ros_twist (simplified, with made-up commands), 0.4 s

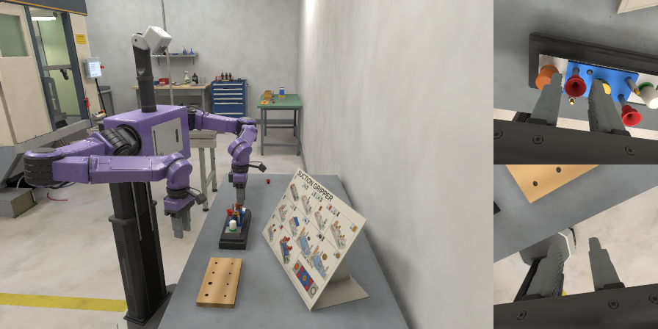R 391 -330 162, 0 0 -100, 1 -100 0, 33. L 448 6 126, -1 0 -100, 28 -96 0, 34. Base. Camera 913 -1056 689, -36 87 -34, 93 37 -2

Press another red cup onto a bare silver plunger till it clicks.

right_twist: {linear: {x: 0.000, y: 0.000, z: 0.000}, angular: {x: 0.00, y: 0.00, z: 0.00}}
right_gripper: {position: 0.033}
left_twist: {linear: {x: -0.014, y: 0.172, z: 0.031}, angular: {x: 0.00, y: 0.00, z: 0.00}}
left_gripper: {position: 0.046}
cmd_vel: {linear: {x: 0.000, y: 0.000}, angular: {z: 0.000}}
